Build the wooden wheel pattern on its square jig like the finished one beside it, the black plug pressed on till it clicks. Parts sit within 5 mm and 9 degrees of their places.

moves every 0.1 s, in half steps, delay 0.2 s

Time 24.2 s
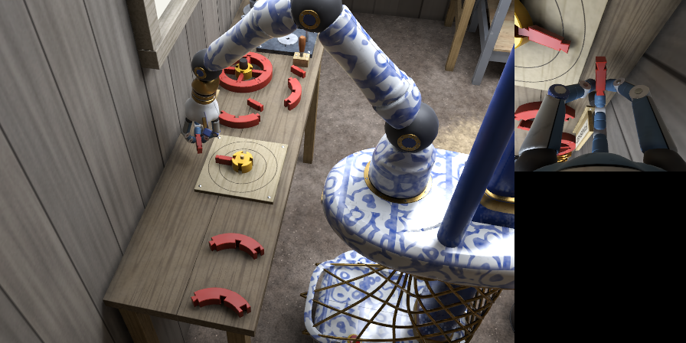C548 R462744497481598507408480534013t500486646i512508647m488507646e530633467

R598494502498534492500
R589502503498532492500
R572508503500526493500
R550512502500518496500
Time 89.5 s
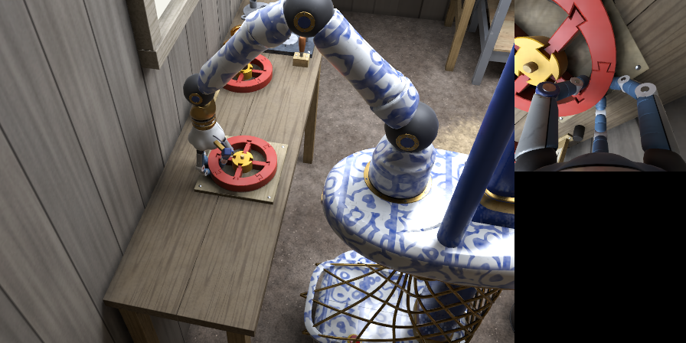C548 R469755479502600499401501486029t500473647i518511646m484511645e527637469

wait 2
Rt500506498i498496499m500496500
Rt500501500i499500500m501500500
R500498500t500499500i501500500m499500500
R500494500t500499500i502501500m498501500
R500482500t500498500i503501500m497501500
R499466506t500498500i503501500m497501500
R492454530501496503500t500497500i503501500m497501500
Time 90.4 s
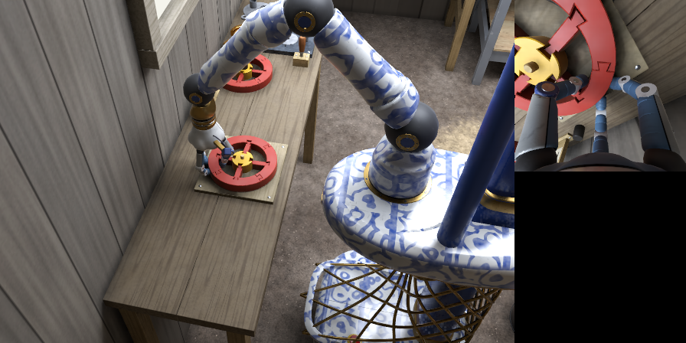C548 R468754479502600499401501486032t500471647i518512646m483512646e527637469

R483452557502492508500t500499499i504502500m495502500
R477464579503490511500t500501499i504502500m495502500
R476480588505490512500t500502500m495502501
R474494591506490513500t500501500i503501501
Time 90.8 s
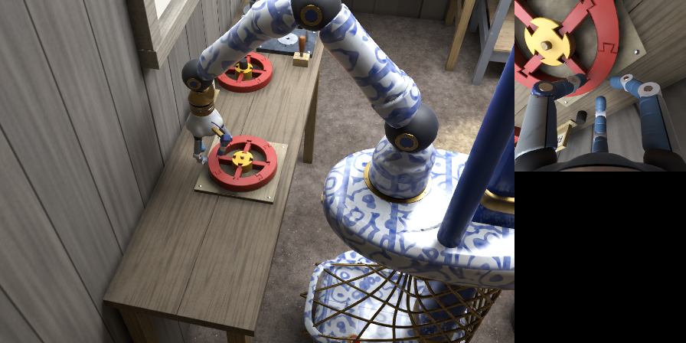C548 R467746485499600500401499484039t500468647i522513646m479513646e531634471

R475504590506490513500
R475514585506490510500
R480524574506490510500
R488526548
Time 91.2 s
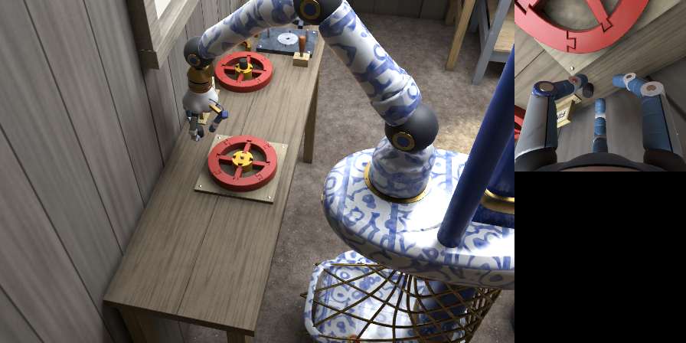C548 R461744504490599502403491476043t500470646i525515647m475515646e531637479

R494520522502498504500
R497512505
hold
hold
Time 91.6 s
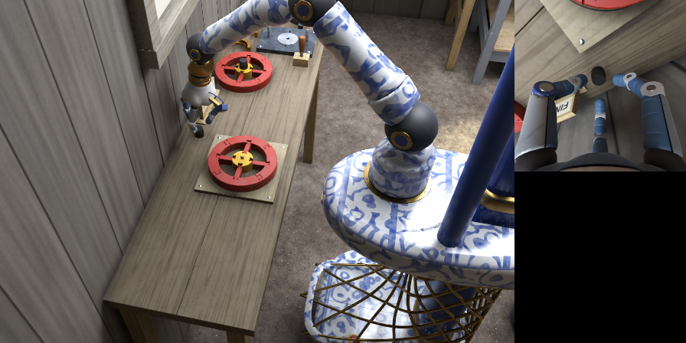C548 R458748515486599504405487471044t500470646i526515647m475515647e529642485

hold
hold
R502510501
R503522499
R503528499
